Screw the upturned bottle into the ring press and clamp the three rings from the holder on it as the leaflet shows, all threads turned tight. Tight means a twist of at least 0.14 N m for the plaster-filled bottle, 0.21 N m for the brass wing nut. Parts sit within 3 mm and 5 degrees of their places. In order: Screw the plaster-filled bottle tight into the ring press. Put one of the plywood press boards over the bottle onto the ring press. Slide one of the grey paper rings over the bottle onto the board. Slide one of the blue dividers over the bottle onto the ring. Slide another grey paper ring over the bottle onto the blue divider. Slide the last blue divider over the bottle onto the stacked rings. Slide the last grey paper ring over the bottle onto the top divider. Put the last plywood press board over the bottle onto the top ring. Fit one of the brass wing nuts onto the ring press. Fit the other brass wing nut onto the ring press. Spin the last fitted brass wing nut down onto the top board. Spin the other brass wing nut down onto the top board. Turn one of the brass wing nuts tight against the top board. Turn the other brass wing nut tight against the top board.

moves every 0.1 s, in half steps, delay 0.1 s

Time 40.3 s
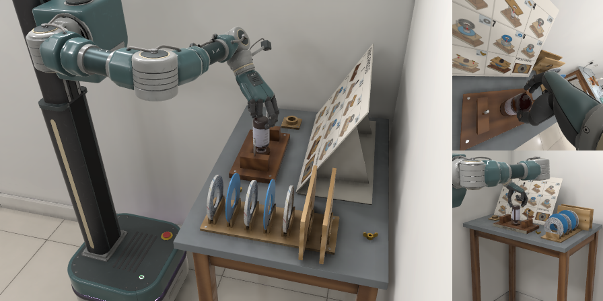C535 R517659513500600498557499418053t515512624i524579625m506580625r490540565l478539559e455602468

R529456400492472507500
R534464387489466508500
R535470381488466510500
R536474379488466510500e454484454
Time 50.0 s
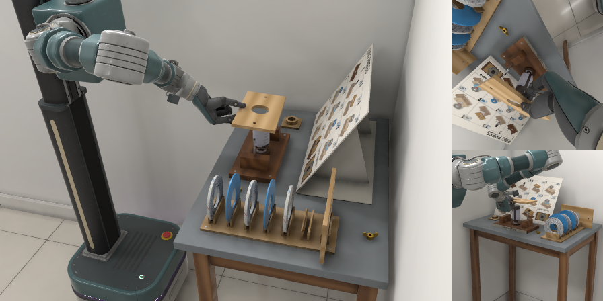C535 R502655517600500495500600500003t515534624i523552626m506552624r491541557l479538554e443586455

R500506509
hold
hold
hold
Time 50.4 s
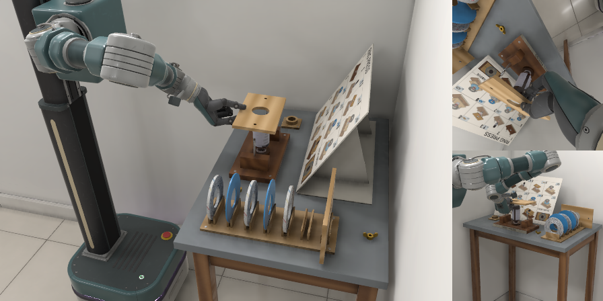C535 R503656518600499495501600500003t515534624i523552626m506552624r491541557l479538554e445589457

hold
hold
R501500503
hold
hold
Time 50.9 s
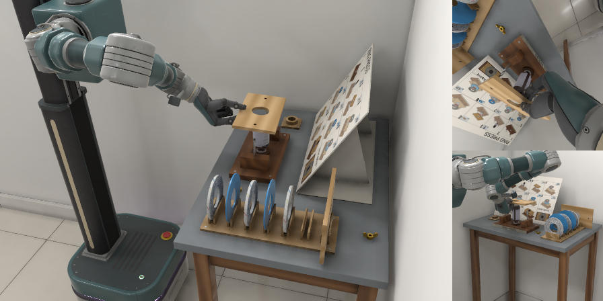C535 R503656518600499495501600500003t515534624i523552626m506552624r491541557l479538554e445589457

hold
R499506502499502497500
R499512502499504493500
R498522504501506489500
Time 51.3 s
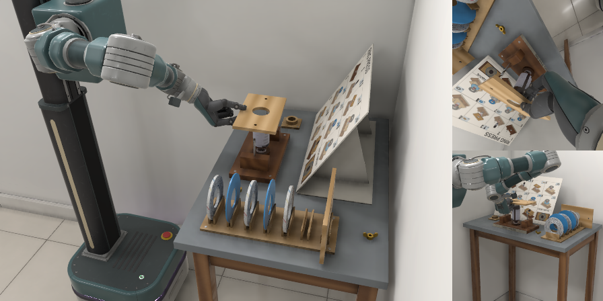C535 R503657518600498494502600500004t515534624i523552626m506552624r491541557l479538554e445589457

R498524504501506489500
R498526504500504491500
R498522504
R498520504
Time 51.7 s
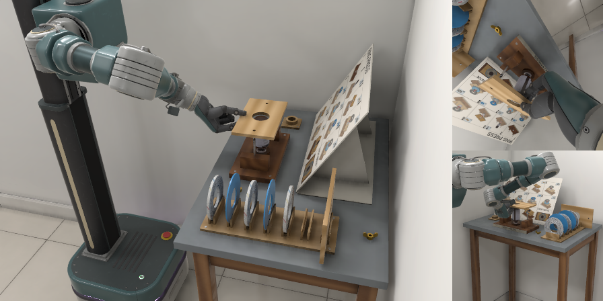C535 R503661518599492491508600500004t515534624i523552626m506552624r491541557l479538554e448596459

R499518502499500502500e497526492
R499512502502500505500e490524488
R497508501503500508500e489514486
R498504504503500511500e492502489
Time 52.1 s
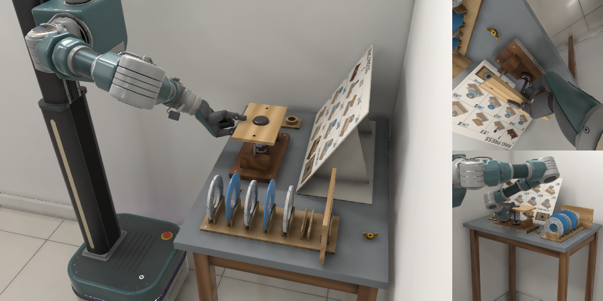C535 R503665518599494491506600500003t515534624i523552626m506552624r491541557l479538554e447601458

R498504504503500511500
R499504502503500511500
R499502502503500508500
hold
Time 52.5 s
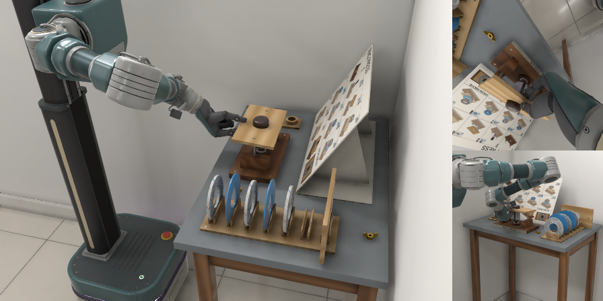C535 R503666518600502491498600503003t515534624i523552626m506552624r491541557l479538554e446601457

hold
hold
R499508502499500497500
R499518502
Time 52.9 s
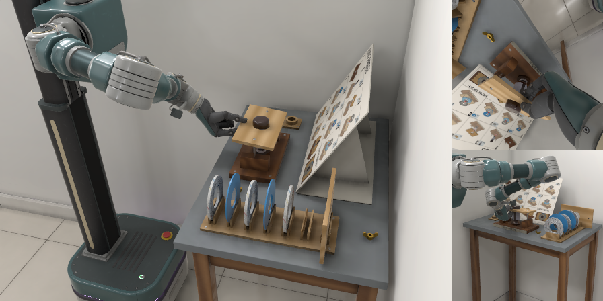C535 R503666518600503491497600503004t515534624i523552626m506552624r491541557l479538554e446600456

R499530502497500496500
R499534502498500495500
R499536502498500495500
R498534504498500495500
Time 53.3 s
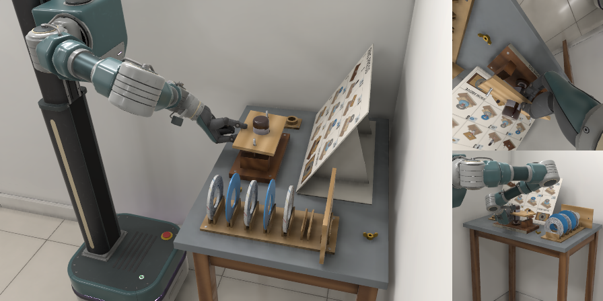C535 R503673518600500491500600502003t515534624i523552626m506552624r491541557l479538554e446605457

R498526504
R498520504e495526497
R499514502e488528492
R499510502e488524489
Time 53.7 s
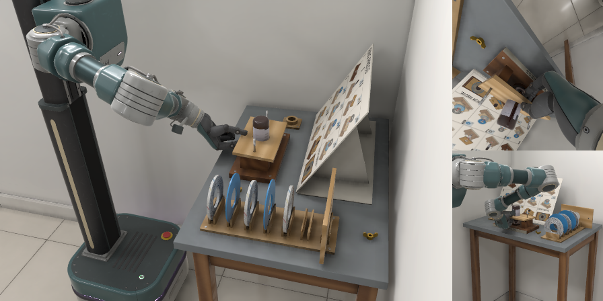C535 R503678518600498490502600502003t515534624i523552626m506552624r491541557l479538554e446612458

R499504502
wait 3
Rt501512496i499493497m500495497
Rt501500500i500499500m500499500
Rt500499500i500501500m500501500
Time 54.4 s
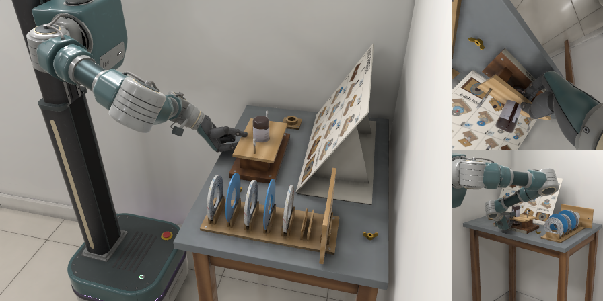C535 R503679518600498491502600502004t514533624i523552626m506553624r491541557l479538554e445614457

Rt500499500i499502500m500502500
Rt500499500i500503500m500502500
Rt500498500i500503500m500503500
Rt500493500i500514500m500511500r500499502l500500502
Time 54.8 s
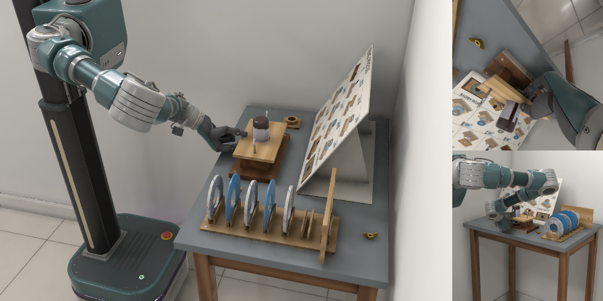C535 R503679518600498491502600502009t515531624i523555626m506555625r491541557l479538554e445614457

Rt500490500i500517500m500517500r500499506l500500503
Rt500493500i501512499m500516500
Rt500498500m500509500
Rm500509501r500500502l500500501
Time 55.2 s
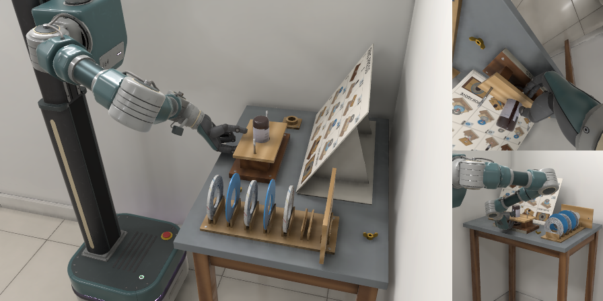C535 R503678518600498491502600502030t515523624i523570626m506566624r491540563l479538557e445614457

Rm500509502r499500502l500500501
R496504503l500500501
R491506504m501510503r500500502l500501501
R488506505m501511503r500500502l500501501
R486504506
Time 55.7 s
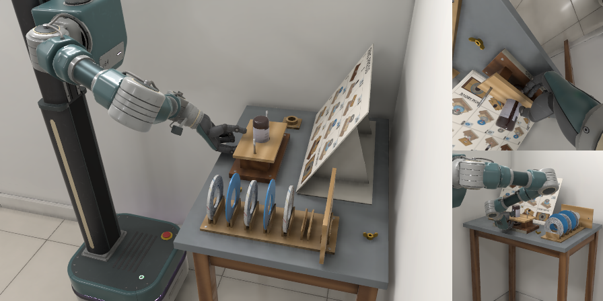C535 R502678518600498491502600502030t515524624i524570625m506568624r490540565l479538558e445614457

R487504504m500510502l500500501
R484504505
R484504505m500507501
R486502506
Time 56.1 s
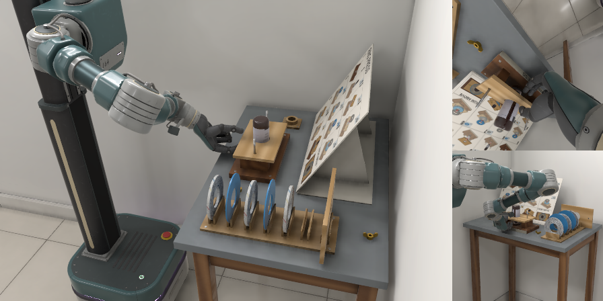C535 R500679519600498491502600502033t515524624i524570625m506574626r490540566l478539559e445615457

R487496507m500499500
R483488507501502498500m500494499
R478470504507508495500m500493499
R471448503517520489500
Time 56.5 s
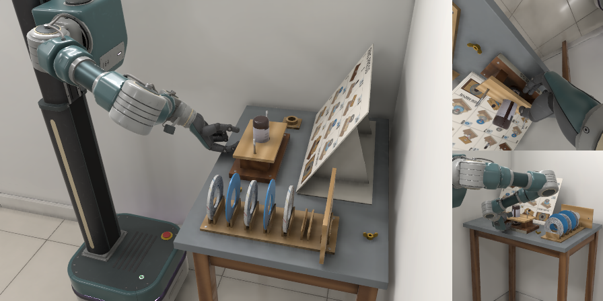C535 R497677520599498490503600502033t515524624i524570625m506574626r490540566l478539559e445616457

R469422500529534479500
R467404499540548471500
R474396489548558464500e504528513
R485400481553562462500
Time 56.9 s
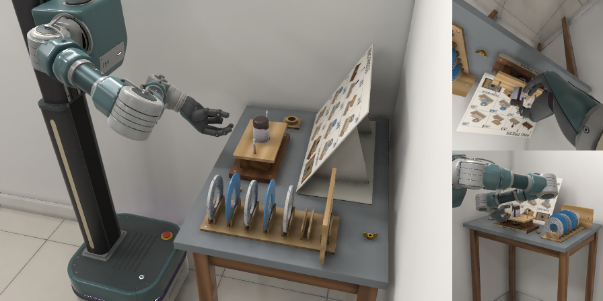C535 R491661518592488464520596521031t515524624i524570625m506571626r490540566l478539559e444619457

R508418463553562462500
R532444442552562461500
R557466421549560462500
R572482409548558464500
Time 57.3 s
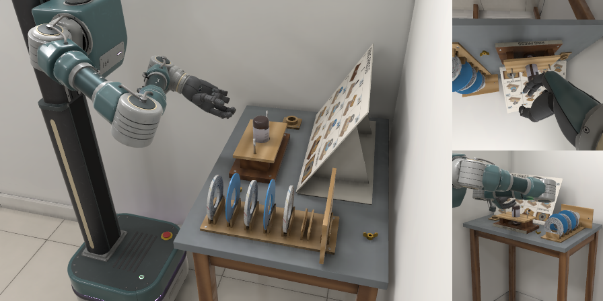C535 R492647507565488425556575536031t515524624i524570625m506570626r490540566l478539559e443624458

R582490403548556464500e474512480
R586494400548556464500e482508486
R587494397548556464500
R586492396550556465500
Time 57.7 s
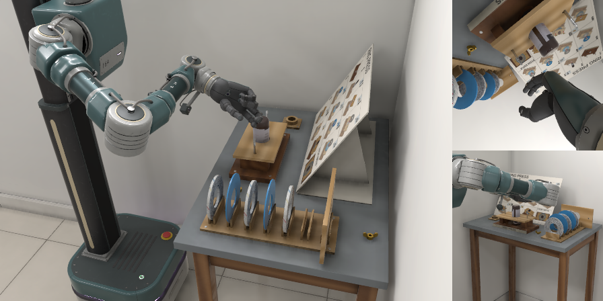C535 R507645486528505404584546528031t515524624i524570625m506570626r490540566l478539559e438626454

R582496398549556467500
R579500404547554466500
R572518418544550467500
R561536435542548468500e522516532
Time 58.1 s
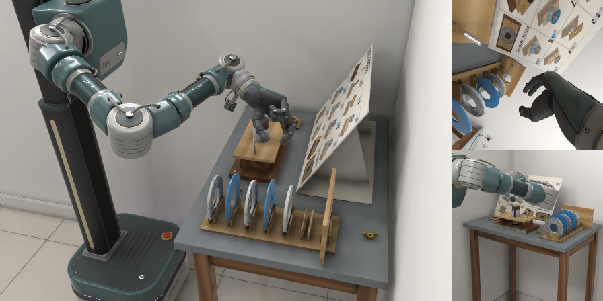C535 R521646465495534406598519502031t515524624i524570625m506570626r490540566l478539559e439629456

R547554457537542472500e523520534
R537566476533536476500
R526562489525528482500
R516544495516520486500
